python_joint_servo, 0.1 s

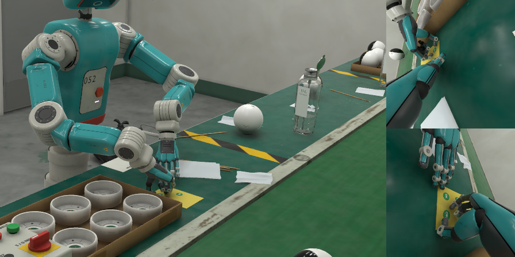R joints 50 37 -41 72 77 -62 -41, 426 -146 0, -1 4 -100, 59 81 3, 10, tips 11 17 72, 11 45 73, 4 29 49, -7 26 44, -14 26 40. L joints 72 16 -87 88 53 -58 21, 364 -45 2, -5 14 -99, -59 80 14, 20, tips 36 -69 49, 18 -94 64, 3 -102 66, -12 -95 64, -26 -82 56. Torso joints 272. Camera 1203 -1303 630, -49 81 -31, 84 54 7
right.servo_j([0.871, 0.640, -0.724, 1.258, 1.341, -1.074, -0.714])
right.gripper.move(0.010)
right.move_thumb(0.011, 0.017, 0.072)
right.move_index(0.011, 0.045, 0.073)
right.move_middle(0.004, 0.029, 0.049)
right.move_ring(-0.007, 0.026, 0.044)
right.move_little(-0.014, 0.026, 0.040)
left.servo_j([1.250, 0.283, -1.514, 1.529, 0.927, -1.019, 0.369])
left.gripper.move(0.020)
left.move_thumb(0.036, -0.069, 0.049)
left.move_index(0.018, -0.094, 0.064)
left.move_middle(0.003, -0.102, 0.066)
left.move_ring(-0.012, -0.095, 0.064)
left.move_little(-0.026, -0.082, 0.056)
torso.move(0.272)

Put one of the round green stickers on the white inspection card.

right.servo_j([0.876, 0.630, -0.727, 1.245, 1.338, -1.073, -0.717])
right.move_thumb(0.011, 0.017, 0.073)
right.move_middle(0.004, 0.029, 0.048)
left.servo_j([1.251, 0.278, -1.516, 1.520, 0.934, -1.023, 0.363])
left.gripper.move(0.017)
left.move_middle(0.003, -0.098, 0.072)
left.move_ring(-0.012, -0.095, 0.065)
left.move_little(-0.026, -0.082, 0.055)
